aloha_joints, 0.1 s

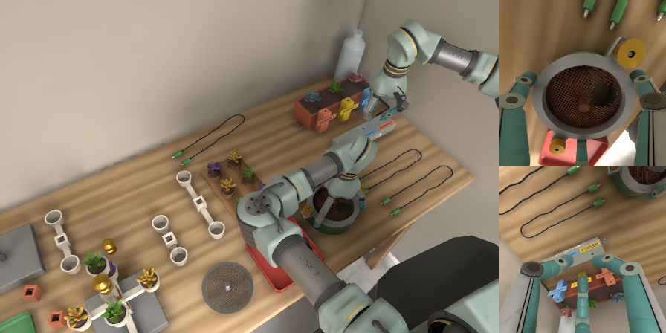R joints 95 26 -88 66 -127 117 137, 616 -195 191, 0 1 -100, 72 69 0, 34, tips 0 -25 147, 21 12 146, -21 12 146. L joints 74 14 -83 97 -144 115 -78, 467 6 51, 0 0 -100, -51 -86 0, 142, tips 0 84 146, 70 -42 146, -70 -42 147. Torso joints 367. Base. Camera 94 461 918, 54 -27 -80, -41 -91 3
[1.297, 0.248, -1.455, 1.689, -2.506, 2.014, -1.366, 1.00, 0.000, 0.084, 0.146, 0.070, -0.042, 0.146, -0.070, -0.042, 0.147, 1.660, 0.459, -1.537, 1.160, -2.212, 2.044, 2.392, 0.24, 0.000, -0.025, 0.147, 0.021, 0.012, 0.146, -0.021, 0.012, 0.146, 0.367, 0.000, 0.000, 0.000]

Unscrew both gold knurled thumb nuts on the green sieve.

[1.318, 0.250, -1.451, 1.700, -2.492, 2.030, -1.367, 1.00, 0.000, 0.089, 0.144, 0.075, -0.045, 0.144, -0.076, -0.045, 0.144, 1.660, 0.459, -1.537, 1.160, -2.212, 2.044, 2.392, 0.24, 0.000, -0.025, 0.146, 0.022, 0.013, 0.146, -0.022, 0.013, 0.146, 0.367, 0.000, 0.000, 0.000]
